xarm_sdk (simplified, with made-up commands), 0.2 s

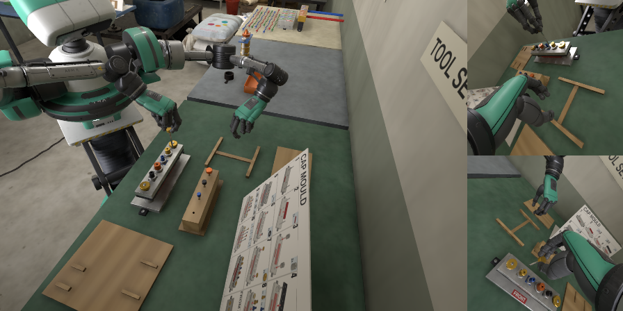R 342 138 192, 8 3 -100, 67 74 8, 10, tips 15 33 124, 25 56 126, 7 59 125, -10 43 56, -22 41 51. L 435 367 134, -1 0 -100, 0 100 0, 31, tips 15 -24 125, 24 -70 126, 7 -70 126, -10 -40 66, -21 -39 60. Base. Camera 968 -104 702, -56 46 -70, 60 80 4
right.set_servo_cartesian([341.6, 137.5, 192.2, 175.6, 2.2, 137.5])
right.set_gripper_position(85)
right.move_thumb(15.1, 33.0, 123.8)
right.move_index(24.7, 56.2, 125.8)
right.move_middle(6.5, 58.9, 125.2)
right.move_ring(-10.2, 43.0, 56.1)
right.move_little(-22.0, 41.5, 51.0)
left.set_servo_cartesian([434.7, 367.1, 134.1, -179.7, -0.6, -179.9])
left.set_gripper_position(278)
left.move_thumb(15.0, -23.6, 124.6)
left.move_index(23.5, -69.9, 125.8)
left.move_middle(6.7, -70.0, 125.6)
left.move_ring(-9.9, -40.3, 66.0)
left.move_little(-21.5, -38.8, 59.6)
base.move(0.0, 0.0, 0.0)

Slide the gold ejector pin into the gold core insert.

right.set_servo_cartesian([345.0, 140.4, 192.9, 175.6, 2.1, 137.5])
right.set_gripper_position(0)
right.move_thumb(18.1, 44.0, 120.8)
right.move_index(22.4, 50.1, 123.2)
right.move_middle(6.2, 53.8, 123.1)
right.move_ring(-10.6, 42.6, 56.5)
right.move_little(-21.5, 41.5, 51.4)
left.set_servo_cartesian([434.7, 367.1, 134.0, -179.7, -0.6, -179.9])
left.move_thumb(15.2, -23.6, 124.6)
left.move_middle(6.7, -70.6, 125.6)
left.move_little(-20.9, -39.0, 58.9)
base.move(-0.1, 0.0, 0.0)
